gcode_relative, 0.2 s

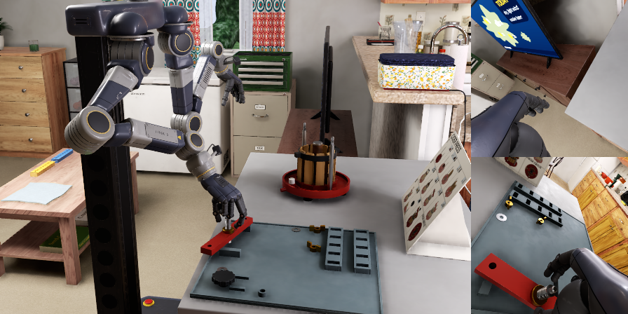R 361 -279 80, 0 1 -100, 94 -33 0, 47, tips 15 16 124, 23 78 125, 6 78 125, -10 40 66, -21 39 60. L 238 449 255, 0 -9 -100, -48 -87 8, 96, tips 15 12 123, 21 -106 124, 4 -106 125, -13 -107 122, -28 -104 102. Base. Camera 629 -1590 715, -18 93 -32, 98 18 -1

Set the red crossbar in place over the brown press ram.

T1 G91 G1 X-0.6 Y-2.6 Z-8.2 A0.0 B0.0 C0.0 S47.0
